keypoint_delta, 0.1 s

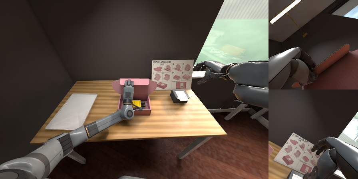R 354 268 424, -6 89 45, 10 -45 89, 69, tips 17 6 123, 28 91 125, 6 92 124, -17 93 121. L -24 402 527, 1 12 99, -2 99 -12, 3, tips 17 -40 123, 25 -59 125, 6 -59 126, -14 -58 122. Base. Head 6 41. Camera 1428, 0 66 76, 100 0 0

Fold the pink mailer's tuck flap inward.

R497500501503493515499508486t500507500i499489500m500488500r501487500 L498502501499506500499497501t500503500i500498499m500497499r500497499 B500500500 E500501
